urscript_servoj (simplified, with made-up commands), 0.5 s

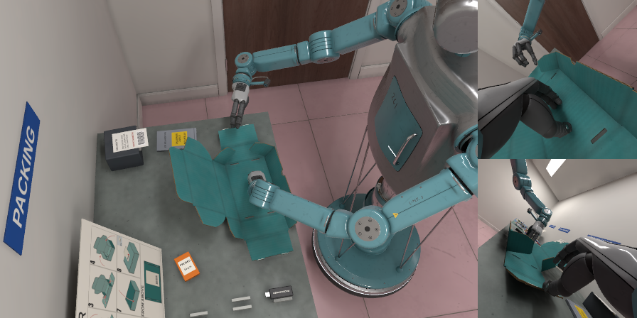R joints 38 28 -15 39 116 -79 -107, 532 -246 63, 26 64 -73, 25 68 69, 42, tips 16 19 125, 21 76 125, 4 76 125. L joints 56 12 -64 57 81 -57 -61, 512 14 18, 5 -1 -100, -2 100 -1, 42, tips 15 -19 124, 21 -76 126, 4 -75 125. Torso joints 369. Base. Camera 648 649 1211, -7 -55 -84, -99 16 -2
right: servoj([0.6636, 0.4820, -0.2574, 0.6880, 2.0225, -1.3805, -1.8649])
right: rq_move(144)
right: set_thumb([0.016, 0.019, 0.125])
right: set_index([0.021, 0.076, 0.125])
right: set_middle([0.004, 0.076, 0.125])
left: servoj([0.9762, 0.2053, -1.1216, 0.9990, 1.4106, -1.0001, -1.0701])
left: rq_move(144)
left: set_thumb([0.015, -0.019, 0.124])
left: set_index([0.021, -0.076, 0.126])
left: set_middle([0.004, -0.075, 0.125])
set_torso([0.369])
set_base([0.000, 0.000, 0.0000])

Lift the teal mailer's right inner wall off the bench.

right: servoj([0.6424, 0.4585, -0.2458, 0.6527, 1.9947, -1.3201, -1.9207])
right: set_thumb([0.015, 0.019, 0.124])
right: set_middle([0.004, 0.075, 0.125])
left: servoj([0.9658, 0.1919, -1.1277, 0.9635, 1.4066, -0.9878, -1.0898])
left: rq_move(146)
left: set_thumb([0.016, -0.022, 0.124])
left: set_index([0.021, -0.081, 0.126])
left: set_middle([0.004, -0.076, 0.125])
set_base([0.000, 0.000, -0.0005])
